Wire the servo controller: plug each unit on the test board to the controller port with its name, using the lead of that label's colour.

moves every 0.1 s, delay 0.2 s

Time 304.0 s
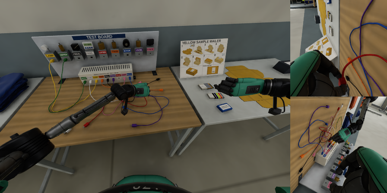C547 R590582346470537588407507465012t515528624i515566625m507544574r490540566l478539560e631537231 L497615368499563578400498501004t515467624i516442626m507455562r490456555l478458551e416583272 E500543

B536533526
B533530524
B529525521
B523520517
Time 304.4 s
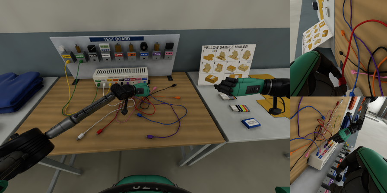C547 R590582346470538588407507465012t515528624i515566625m507544574r490540566l478539560e631537231 L497615368499563578400498501004t515467624i516442626m507455562r490456555l478458551e416583272 E500543

B516514512
B509507506
hold
hold
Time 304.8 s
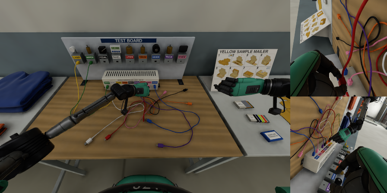C547 R590582346470538588407507465012t515528624i515566625m507544574r490540566l478539560e630537233 L497615368500563578400498501004t515467624i516442626m507455562r490456555l478458551e415583273 E500543

hold
hold
hold
L498507511
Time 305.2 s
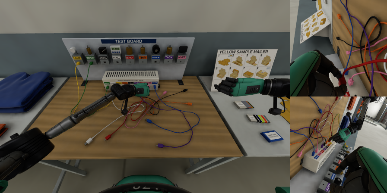C547 R590581346470537588407507465012t515528624i515566625m507544574r490540566l478539560e629537235 L497615368499562578400498501004t515467624i516442626m507455562r490456555l478458551e413583274 E500543

L499513522
L499517528
L499518530t503481493i503520491m500500501
L498518528t504477491i505523489
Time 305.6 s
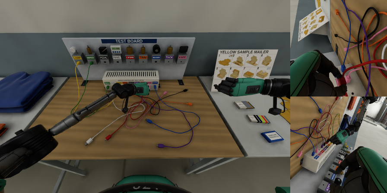C547 R590581346470537588407507465012t515528624i515566625m507544574r490540566l478539560e629537234 L497619374499563578400498501004t515467624i516442626m507455562r490456555l478458551e416582276 E500543

L498516524500499501500t504474489i505526487
L499513518t504470487i506529485
L500510514500500500500t504467485i507532483
L500506507t504469486i506531484
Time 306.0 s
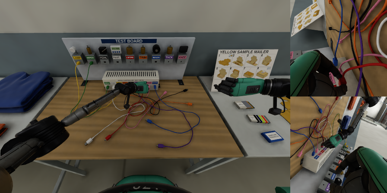C547 R590581346470537588407507465012t515528624i515566625m507544574r490540566l478539560e629537234 L496627386498563578400497500003t516467624i516442625m507455563r490456555l478458551e423579283 E500543

L500502502t503476491i504523490m500500499
Lt502485495i503516494
hold
hold
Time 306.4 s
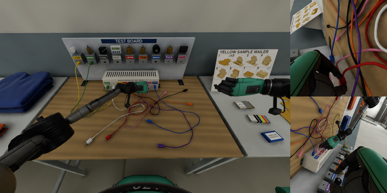C547 R590581346470537588407507465012t515528624i515566625m507544574r490540566l478539560e629537234 L496629388499563578400497500003t516467624i517442625m507455562r490456555l478458551e427578285 E500543

Lm500500501
hold
hold
L500499499
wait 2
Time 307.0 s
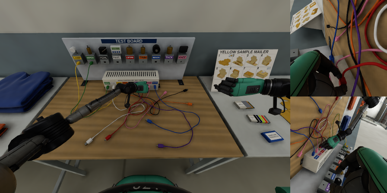C547 R590581346470537588407507465012t515528624i515566625m507544574r490540566l478539560e629537234 L496629388499563578400497500004t516467624i517442625m507455563r490456555l478458551e427578285 E500543

hold
L502500502503499497500
L502500505505499495500
L501500507504499497500
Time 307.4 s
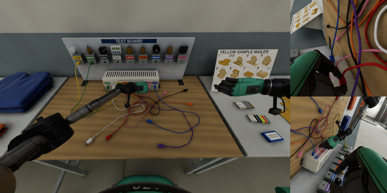C547 R590581346470537588407507465012t515528624i515566625m507544574r490540566l478539560e629537234 L496629388499562578400498500004t516467624i517442625m507455563r490456555l478458551e427578285 E500543

L499499508
L500499507
L500500506500501501500
L499498505500501502500t502482494i503518492
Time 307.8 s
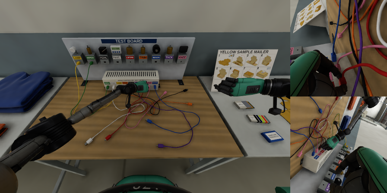C547 R590581346470537588407507465012t515528624i515566625m507544574r490540566l478539560e629537234 L496629391500559581400502499004t516467624i517442625m507455563r490456555l478458551e429579285 E500543

L498497504500501502500t501479493i503522491
L498500504t501475490i503525488
L498503504t501472489i502528486
L499500504500500501500t502469486i503531483
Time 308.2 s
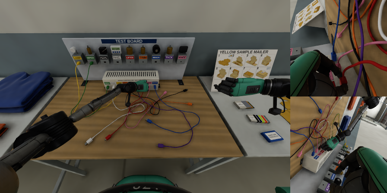C547 R590581346470537588407507465012t515528624i515566625m507544574r490540566l478539560e629537235 L496628393500559581400500501004t518467624i519442626m507455563r490456555l478458551e430578287 E500543

L498496505t503466484i506534481
L498497505
L498501505
Lt502467484
